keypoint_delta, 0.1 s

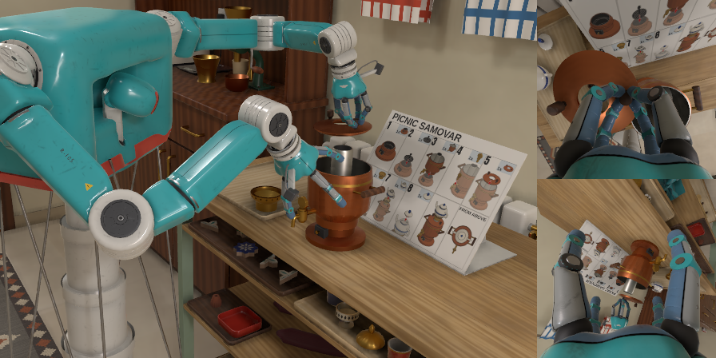R 105 429 1074, 47 74 48, -61 -11 78, 126, tips 0 -73 123, 72 0 123, 0 72 123, -72 0 123. L 231 399 1441, 30 94 15, 86 -20 -47, 11, tips 0 11 123, 12 0 122, 0 -14 123, -13 0 123. Base. Camera 675, 1 36 93, 100 -4 0

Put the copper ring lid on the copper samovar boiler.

R500498500501500500501501500 L504489441485504512503498500t500480488i471499478m500531478r530498478 B500500500
